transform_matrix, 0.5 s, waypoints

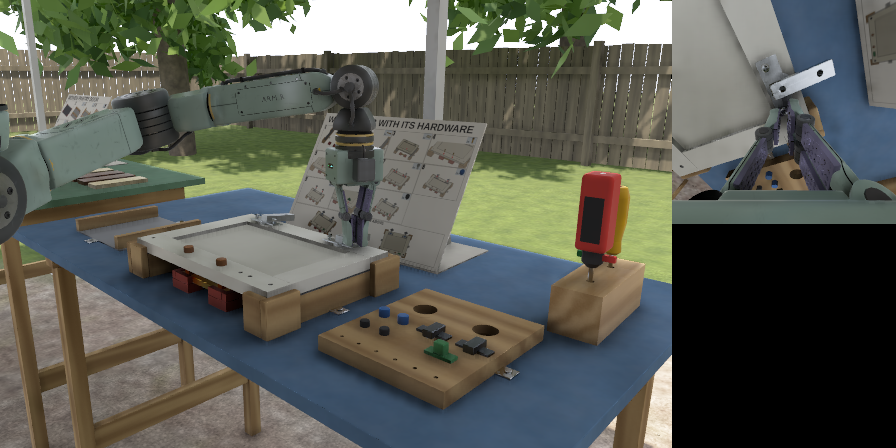R 763 -133 91, -1 0 -100, 93 -37 0, 8. Base. Camera 77 -779 360, 68 68 -26, 71 -71 0
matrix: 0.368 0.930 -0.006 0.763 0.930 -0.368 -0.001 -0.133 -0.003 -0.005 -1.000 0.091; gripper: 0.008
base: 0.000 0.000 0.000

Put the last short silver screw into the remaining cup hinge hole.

matrix: 0.368 0.930 -0.002 0.763 0.930 -0.368 0.000 -0.133 -0.001 -0.002 -1.000 0.091; gripper: 0.018
